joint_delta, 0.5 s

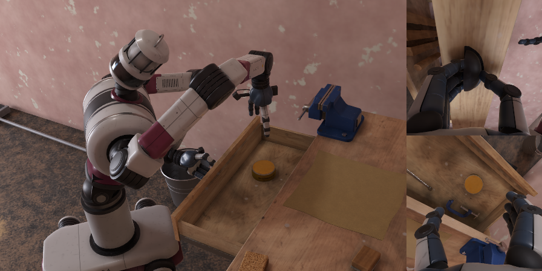R joints 158 5 49 82 -39 -71 -35, 631 -26 245, 0 0 -100, 9 100 0, 118, tips 0 -69 145, 23 66 147, 0 66 147, -23 66 147. L joints 104 16 25 132 -58 97 124, 455 3 50, 71 -70 0, 0 -1 100, 12, tips 0 17 143, 23 -13 144, 0 -13 144, -23 -13 144. Torso joints 83. Camera 187 -1385 1240, 14 80 -59, 97 -24 -10

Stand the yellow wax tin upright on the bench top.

R438491463551450607534484t500505501i500497500m500497500r500497500 L485525479520458511479544t500521503i500478502m500477502r500477502
